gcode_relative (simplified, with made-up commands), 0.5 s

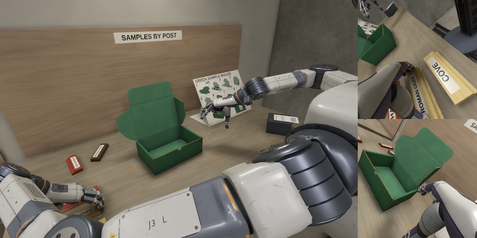R 525 -32 149, 22 18 -96, 77 57 28, 96, tips 15 -12 123, 23 106 124, 6 107 125, -10 40 66, -21 39 60. L 469 566 12, 0 0 -100, 1 100 0, 96, tips 15 26 115, 21 -118 117, 4 -118 119, -12 -117 116, -28 -112 97. Base. Camera -16 465 508, 78 -45 -43, -52 -86 -5

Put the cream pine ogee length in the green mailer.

T2 G91 G1 X-0.1 Y0.0 Z-0.9
T2 M100 (thumb) 1.1 -19.3 6.7
T2 M100 (index) -1.0 11.6 3.0
T2 M100 (middle) -0.3 5.1 -0.6
T2 M100 (ring) 0.0 0.9 0.8
T2 M100 (little) 0.0 1.5 1.0
